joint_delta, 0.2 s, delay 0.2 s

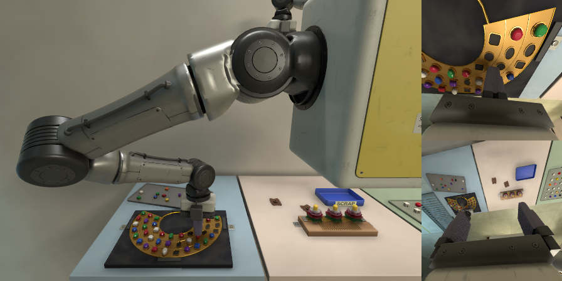R joints 124 4 -99 67 124 -97 63, 525 46 569, 0 0 -100, 0 -100 0, 94. L joints -11 71 -38 134 40 -73 51, 221 339 42, 0 0 -100, -11 -99 0, 0. Torso joints 420. Camera -340 317 456, 97 -2 -25, -2 -100 1

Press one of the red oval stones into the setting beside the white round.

R501501500501500499500500 L499480491477485507490500
